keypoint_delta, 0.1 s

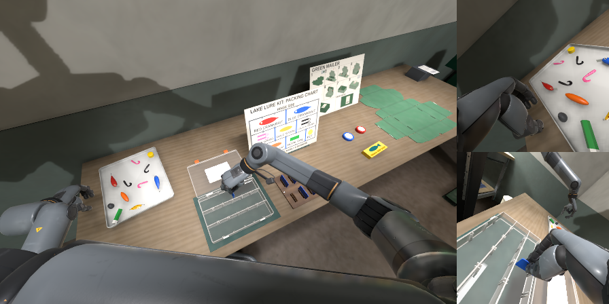R 13 651 272, -7 100 -2, -93 -7 -35, 0, tips 17 38 124, 24 51 125, 6 52 125, -14 43 56. L -544 632 217, -2 100 4, 40 4 -91, 34, tips 17 -21 123, 26 -72 124, 6 -72 124, -13 -40 66. Base. Head 6 54. Camera 729, 0 81 58, 100 0 0

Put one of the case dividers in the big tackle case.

R501506500503500502495499498t503518493i500494497m500494497r500500500 L501499500501501495497501503t500500500i500500500m500500500r500500500 B500500500
